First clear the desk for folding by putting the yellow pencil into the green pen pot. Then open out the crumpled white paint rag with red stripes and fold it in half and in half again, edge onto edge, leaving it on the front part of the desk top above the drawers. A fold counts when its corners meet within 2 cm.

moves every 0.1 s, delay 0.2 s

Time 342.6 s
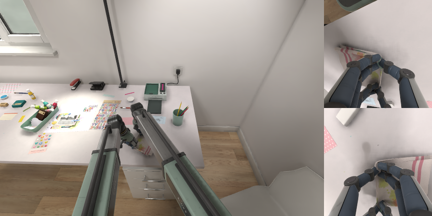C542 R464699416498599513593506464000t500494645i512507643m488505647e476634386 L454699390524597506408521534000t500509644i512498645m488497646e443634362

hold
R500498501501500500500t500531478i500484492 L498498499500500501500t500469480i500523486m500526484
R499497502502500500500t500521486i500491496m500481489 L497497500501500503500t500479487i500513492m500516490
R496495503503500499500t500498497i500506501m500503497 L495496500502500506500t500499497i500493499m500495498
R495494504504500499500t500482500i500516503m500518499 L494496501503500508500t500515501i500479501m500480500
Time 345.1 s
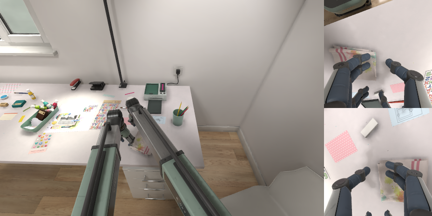C542 R461687421498598521593509464034t500474645i512525647m488525646e472626385 L446687390505599510406501535034t500526646i512475647m488475647e445624359

R555472500488500499500 L522472474494500503500
R554472499489500499500 L522473474494500503500
R546476499491500500500 L519477478495499502500
R536481499493500500500 L515482483496499502500
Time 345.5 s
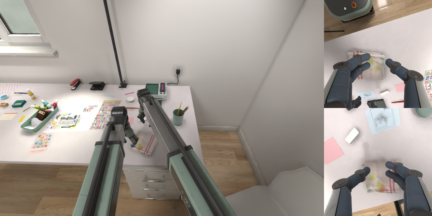C542 R475679420500600509593503464034t500474645i512525647m488525646e485617392 L452679382502600505406501534034t500526646i512475647m488475647e452617354

R522488499 L509489489
R511494500
R504497500
hold
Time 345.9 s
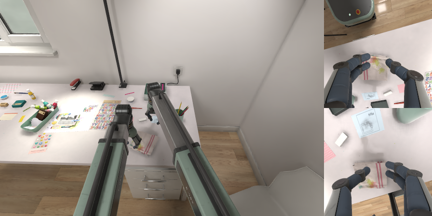C542 R488672420500600500593500463034t500474645i512525647m488525646e496612396 L457673376500600500406500533034t500526646i512475647m488475647e457612351

hold
L499503507
L497508516500499499500
L495516528
L493522538500498499500
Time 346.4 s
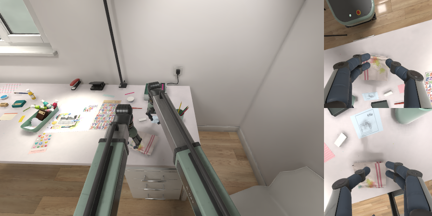C542 R489672420500600500593500463034t500474645i512525647m488525646e496611396 L457672376500600500406500533034t500526646i512475647m488475647e458612351

L492527545500497500500
L491529548500497500500
L491530547500497500500
L493530543
